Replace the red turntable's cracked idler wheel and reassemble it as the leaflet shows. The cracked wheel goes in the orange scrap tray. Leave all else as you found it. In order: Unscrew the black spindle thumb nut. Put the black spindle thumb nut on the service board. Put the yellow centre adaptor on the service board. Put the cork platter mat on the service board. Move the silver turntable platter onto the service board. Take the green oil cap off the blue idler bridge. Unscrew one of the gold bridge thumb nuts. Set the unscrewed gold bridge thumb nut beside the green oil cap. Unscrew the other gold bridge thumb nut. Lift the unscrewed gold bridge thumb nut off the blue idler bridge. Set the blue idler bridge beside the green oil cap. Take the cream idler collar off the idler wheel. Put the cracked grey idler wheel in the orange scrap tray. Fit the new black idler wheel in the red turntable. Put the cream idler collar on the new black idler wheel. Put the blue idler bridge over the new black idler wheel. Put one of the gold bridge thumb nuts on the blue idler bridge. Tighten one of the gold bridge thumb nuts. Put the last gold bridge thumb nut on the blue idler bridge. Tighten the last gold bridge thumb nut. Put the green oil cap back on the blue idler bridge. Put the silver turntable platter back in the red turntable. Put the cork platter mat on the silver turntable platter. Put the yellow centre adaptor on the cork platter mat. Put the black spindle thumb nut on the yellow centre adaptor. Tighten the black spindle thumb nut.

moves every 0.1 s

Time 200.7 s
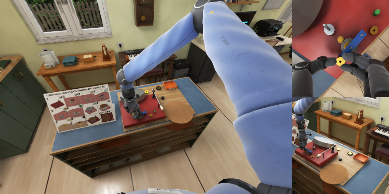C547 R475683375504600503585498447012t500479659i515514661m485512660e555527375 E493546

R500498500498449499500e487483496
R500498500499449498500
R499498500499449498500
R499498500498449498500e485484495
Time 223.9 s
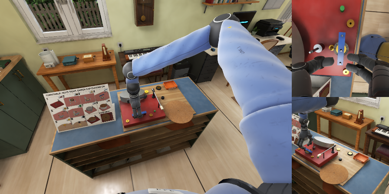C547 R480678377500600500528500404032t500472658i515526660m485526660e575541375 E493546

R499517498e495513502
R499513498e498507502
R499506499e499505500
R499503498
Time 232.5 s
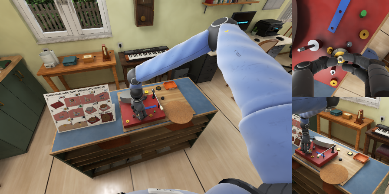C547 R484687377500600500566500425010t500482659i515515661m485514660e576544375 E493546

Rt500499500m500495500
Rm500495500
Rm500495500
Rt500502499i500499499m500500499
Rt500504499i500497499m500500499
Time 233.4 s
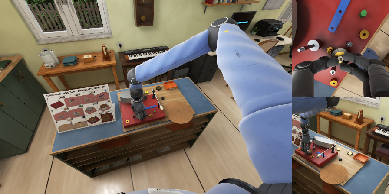C547 R484688377500600500566500425005t500484658i515515660m485509659e576544375 E493546

hold
R499495499
R499491499
R499484499
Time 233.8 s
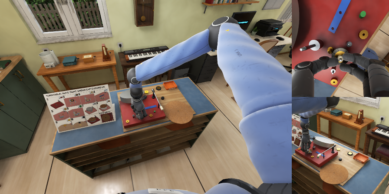C547 R484686377500600500566500425005t500484658i515515661m485509659e576543375 E493546

R496479499
R481480502
R462485506t500502499i500495497
R448496509m500499500e453503505
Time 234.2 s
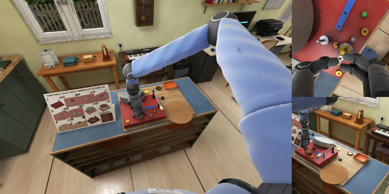C547 R476679379499600500566500425005t500484658i515515661m485509659e570539376 E493546

R444508510e446510504
R454522507t500501500i500496498m500500501
R469530504t500502500
R487525502i500495497
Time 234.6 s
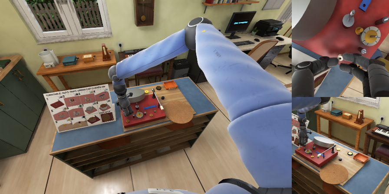C547 R458686382501600499566499425005t500484659i515515661m485508659e552545377 E493546

R497515500t500503499m500499500
R500506499
R499501498i500496499
R499500498501499500500
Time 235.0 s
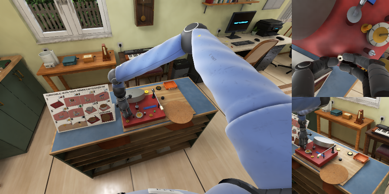C547 R457690383500600500566500425004t500484659i515514660m485508659e550549377 E493546

hold
Ri500495498
Ri500496498
Rt500501500i500499500
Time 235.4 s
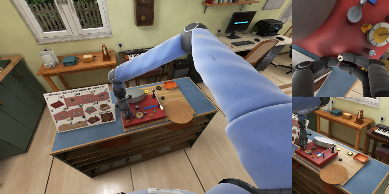C547 R457690383500600500567500425004t500484659i515514661m485508659e550548377 E493546

Rt500499500i500501500m500501500
Rt500497500i500502500m500503500
Rt500496500i500504500m500504500
Rt500495500i500505500m500505500
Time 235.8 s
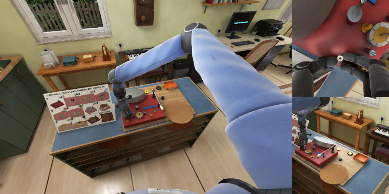C547 R457691383500600500567500425010t500481659i515517661m485511659e550548377 E493546

Rt500494500i500507500m500512501
Ri500505500
hold
Ri500500499m500504500
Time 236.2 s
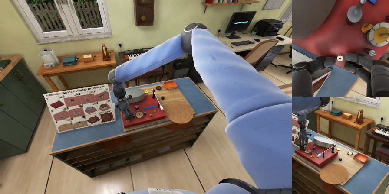C547 R457691383500600500567500425023t500476659i515523661m485521660e550548377 E493546

hold
Rm500501500
R499498499
R499491499
R501482498
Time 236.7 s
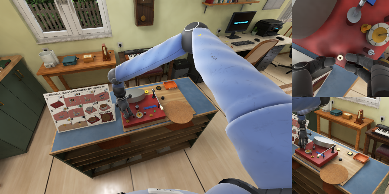C547 R457688382500600500567500425024t500475659i515522660m485523660e550548377 E493546

R512474496500497500500
R525471493500494500500
R535471491500492500500e534473497
R538472491499491500500e537475496
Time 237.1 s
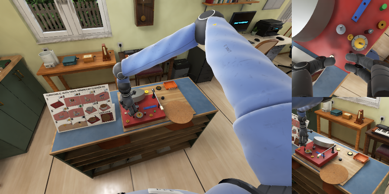C547 R468677380499600501573501432024t500475659i515522660m485523660e561538376 E493546

R534476491499492499500e532479495
R527482492499493499500
R514490495
hold
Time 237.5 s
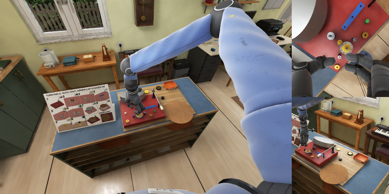C547 R477671378499600500578501438024t500475659i515522660m485523660e571531374 E493546

hold
hold
Ri500501500
Rt500493507i500508507m500508507
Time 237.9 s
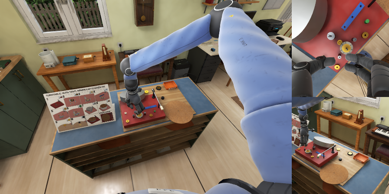C547 R477671378500600500578500438025t500475659i515523660m485523660e571531374 E493546

Rt500475517i500529518m500529518
Rt500449519i500546519m500546519
Rt500445510i500552510m500552510
Rt500464501
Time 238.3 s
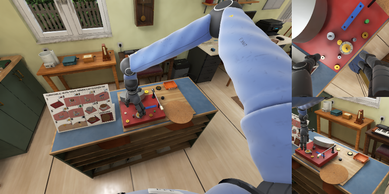C547 R477671378500600500578500438133t500420680i515576681m485576681e571531374 E493546

Rt500480496i500520498m500520497
Rt500492498i500510498m500510498
hold
Rt500505500i500497499m500497499
R500499499t500512500i500489500m500488500
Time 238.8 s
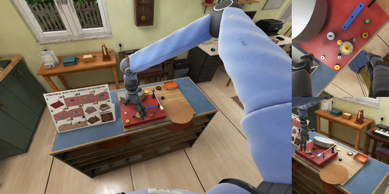C547 R477671378500600500578500438152t500408677i515589678m485590678e571531374 E493546

R501499499t500511500i500489500
R503499499t500510499i500489499m500489499
R503500499t500507499i500490499m500489499
R503500499t500506500i500489500m500489500
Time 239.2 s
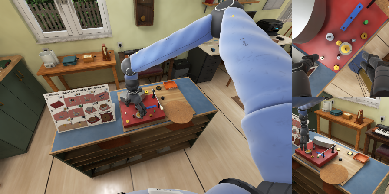C547 R479671378500600500578500438125t500424677i515572678m485572678e573531374 E493546

R503500499t500506500i500488500m500488500
R503500500t500507500i500487500m500487500
R503500500t500508500i500488500m500488500
R503500499t500508500i500488500m500488500
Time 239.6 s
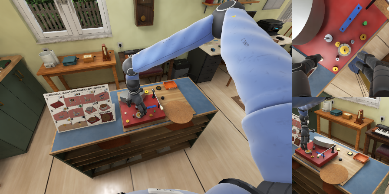C547 R480672378500600500578500438102t500432677i515558678m485557678e574531374 E493546

R503500499t500508500i500488500m500488500
R503500499t500509500i500488500m500488500
R503500499t500510500i500488500m500488500
R503500499t500510500i500495500m500495500
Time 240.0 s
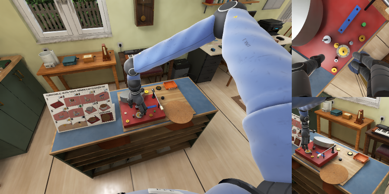C547 R482672378500600500578500438077t500443677i515543678m485543678e576531374 E493546

R502500499t500510500i500495500m500496500
R502500499t500512500m500498500
R503500499t500501500i500499500m500499500
R504500499t500502499i500496499m500496499
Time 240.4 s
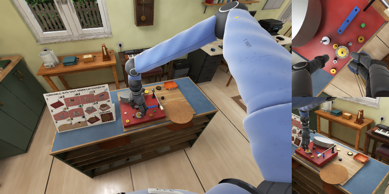C547 R483673379500600500578500438062t500455677i515539678m485540678e577532374 E493546

R503500499t500504500i500499500m500499500
R502500499t500505500
R502500499t500505500
Rt500502500i500498500m500498500
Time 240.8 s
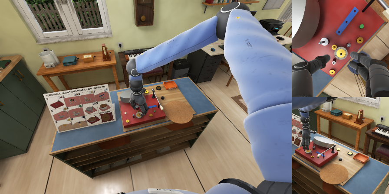C547 R485673379500600500578500438057t500458677i515538678m485539678e578532373 E493546

Ri500501500m500500501
Rt500501500i500501500m500501500
Ri500501500m500501500
R499500499
R499505498
R499511498
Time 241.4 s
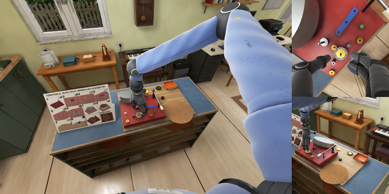C547 R485674379500600500578500438056t500460677i515538678m485539678e578533374 E493546

R499516498
R499519499e497512503
R499518499
R499515499
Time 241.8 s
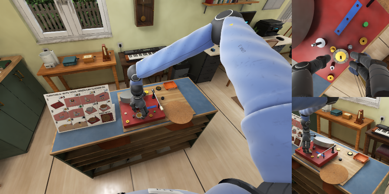C547 R485682379500600500578500438056t500460677i515538678m485539678e576538375 E493546

R500512498
R499506499
R499502499
hold
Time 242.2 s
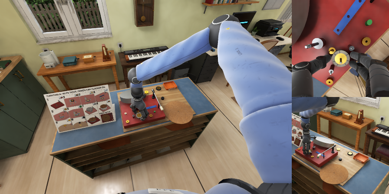C547 R485687378500600500578500438056t500460677i515538678m485539678e576541375 E493546

hold
hold
Rt500505500i500495500m500495500
hold
Rt500505500i500495500m500495500
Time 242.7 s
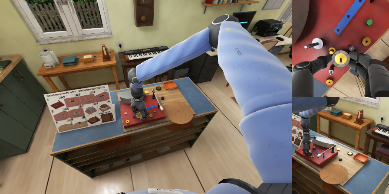C547 R485687379500600500578500438048t500464677i515535678m485535678e576542375 E493546

Rt500501500i500495500m500495500
Ri500501500m500495500
Rt500502500i500499500m500499500
Rt500507498i500496499m500497499
Rt500512497i500492498m500494498
Rt500512497i500491498m500492498
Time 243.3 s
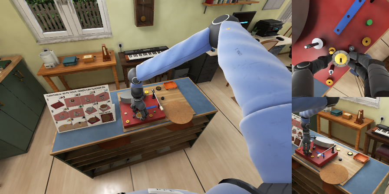C547 R485687379500600500578500438045t500465676i515534678m485533678e576542375 E493546

Ri500491498m500491498
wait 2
R499495499
R499490499
R499484499
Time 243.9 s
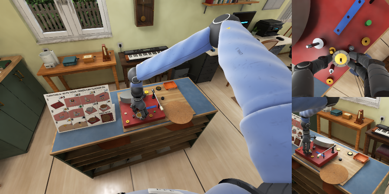C547 R485685378500600500578500438045t500466676i515534678m485532678e576541375 E493546

R499478499
R501469500500499500500
R503462503500497500500
R509455512500492500500e514467492
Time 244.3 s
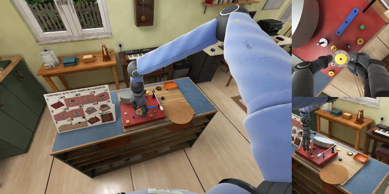C547 R486673379500600500579501439045t500466676i515534678m485532678e580533373 E493546

R516455522500488499500e518464490
R525465535500487499500e522474490
R531483542499488499500e524487492
R535494547499489500500e521496494
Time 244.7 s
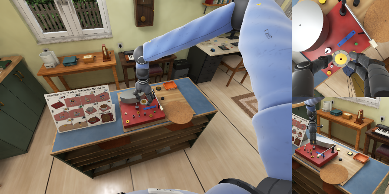C547 R496661393500600500589500454045t500466676i515534678m485532678e588522369 E493546

R535498548500490500500e518498495
R536499549501490500500
R534498547501490500500
R534497546501490499500e513512499
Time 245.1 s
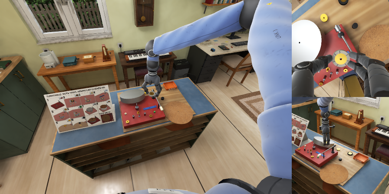C547 R511661413499600499595500468045t500466676i515534678m485532678e595521367 E493546

R535497547501490499500e512516500
R536500547500490500500
R535502547501490500500e504515502
R533508546501490499500e502524504
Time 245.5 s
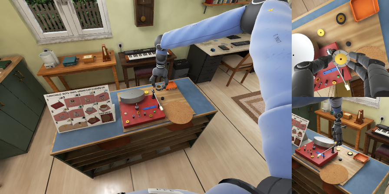C547 R524661431499600499598501481045t500466676i515534678m485532678e599526367 E493546

R533514545501490499500
R531521543501489499500e491531508
R531524542501488499500e487534509
R531527541501488500500
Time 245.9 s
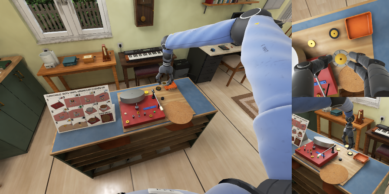C547 R539668451500600499600500497045t500466676i515534678m485532678e596537369 E493546

R531527542502488500500
R531527542502489499500
R529526541501489499500
R525522536501490499500
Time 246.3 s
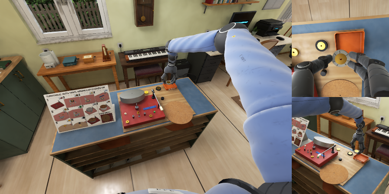C547 R554681471499600498599501516045t500466676i515534678m485532678e584549373 E493546

R520518528502492499500
R510509515502495499500
hold
R499498498
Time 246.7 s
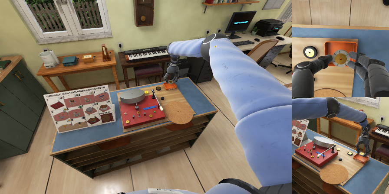C547 R560687479500600499597500524045t500466676i515534678m485532678e575558375 E493546

hold
R499498498501501500500
hold
R498504498501497500500
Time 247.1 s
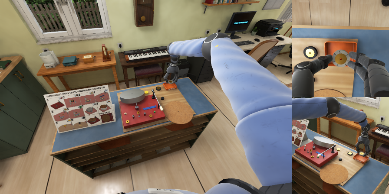C547 R560687479500600500597500523045t500466676i515534678m485532678e576557375 E493546

R496514497500492500500
R496520496500491500500
R497519497
R500512498
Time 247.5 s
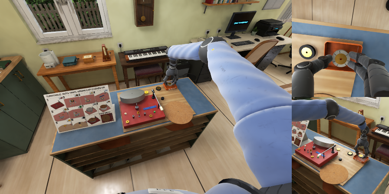C547 R559694479500600500594500533045t500466676i515534678m485532678e574562375 E493546

hold
hold
hold
hold
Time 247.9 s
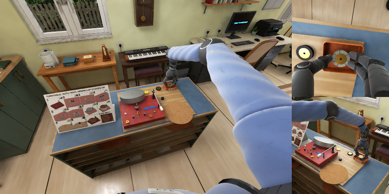C547 R559696479500600500594500533045t500466676i515534678m485532678e574563375 E493546

R499499498
R499501498
R499502498
R500501498
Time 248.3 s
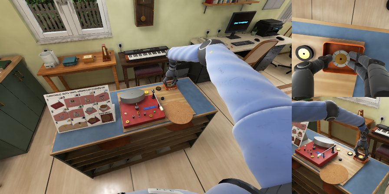C547 R559697479500600500594500533045t500466676i515534678m485532678e573564375 E493546

R500500498
R500501497
hold
hold
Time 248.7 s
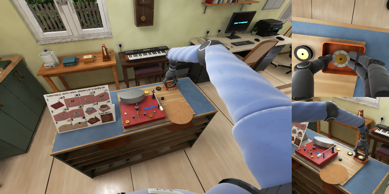C547 R559698479500600500594500533045t500466676i515534678m485532678e573565375 E493546

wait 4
R500498497
hold
R500498497
hold
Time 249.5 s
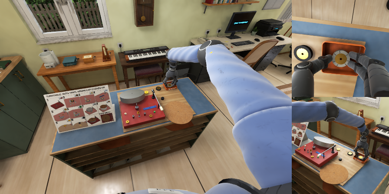C547 R559698479500600500595500533045t500466676i515534678m485532678e573564375 E493546

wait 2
R500499497
R500500497
R499500498
R499500498
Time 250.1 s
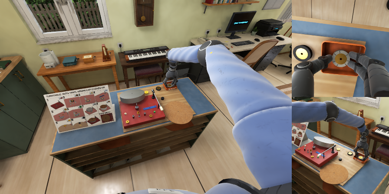C547 R559698479500600500595500533045t500466676i515534678m485532678e573565375 E493546

R499497498
hold
hold
hold
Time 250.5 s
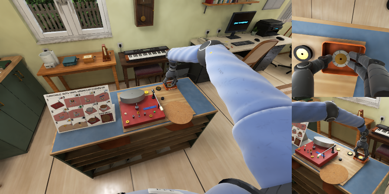C547 R559698479500600500594500533045t500466676i515534678m485532678e573565375 E493546

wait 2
Rt500508498i500493498m500493498
Rt500503500i500498500m500498500
Rt500499500i500501500m500501500
R500497497t500498500i500502500m500502500
R500496497
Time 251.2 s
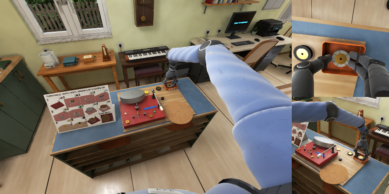C547 R559698479500600500594500533048t500464677i515535678m485534678e574564375 E493546

R500495498
R499493498m500501500
R499489498
R500483498m500501500
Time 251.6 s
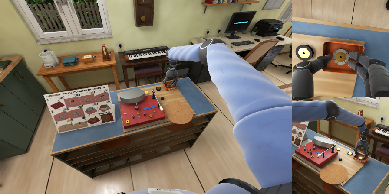C547 R559696479500600500594500533049t500463677i515536678m485535678e574562375 E493546

R500479498
R499479497
R499481497499500500500
R499487498
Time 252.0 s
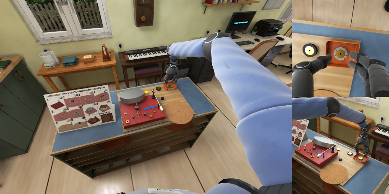C547 R559688479500600500595500533050t500463677i515536678m485535678e577556375 E493546

hold
hold
hold
R492496495500516500500
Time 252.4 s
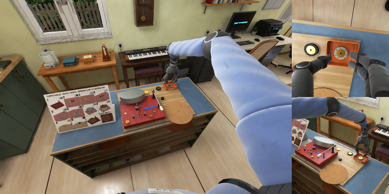C547 R559687479500600500594500533050t500463677i515536678m485535678e576556375 E493546

R483494492500532500500
R478494491500539499500
R480495491500536499500
R487497494500522500500
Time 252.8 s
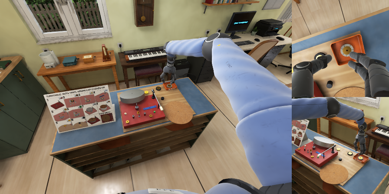C547 R552685477500600500599500490050t500463677i515536678m485535678e577557375 E493546

R496498497500508500500
R500498498
hold
Rm500501500
Rt500492503i500508502m500508502
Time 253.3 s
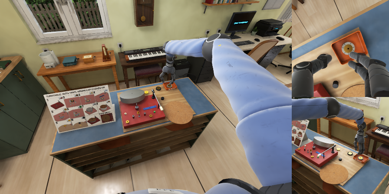C547 R551685476500600500597500477050t500463677i515536678m485535678e577558375 E493546

Rt500474505i500525504m500524504
Rt500456502i500537503m500543502
Rt500459498i500544498m500543498
Rt500471495i500531496m500528496
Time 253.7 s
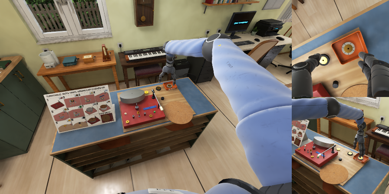C547 R551685476500600500597500477130t500422680i515573682m485576682e577558375 E493546

Rt500487497i500517496m500515496
Rt500494498
hold
Rt500503500i500497500m500496500
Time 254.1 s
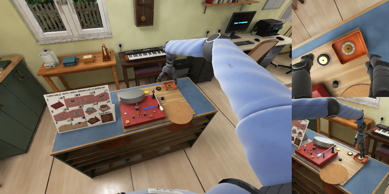C547 R551685476500600500597500477152t500409677i515590678m485590678e577558375 E493546

R498499497500503500500t500512500i500488500m500488500
R495499496500506500500m500488500
R493500496500509500500t500510499i500490499m500489499
R492500496500511500500t500507499i500490499m500489499
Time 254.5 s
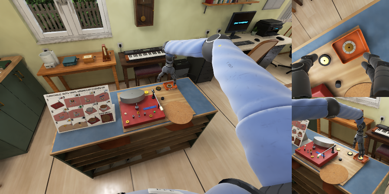C547 R549685475500600500595500469132t500421677i515577678m485576678e577559375 E493546

R491500496501512500500t500506500i500489500m500488500
R492500495501512500500t500506500i500488500m500487500
R492500495500511500500t500507500i500488500m500487500
R492500495500511500500t500508500i500488500m500488500
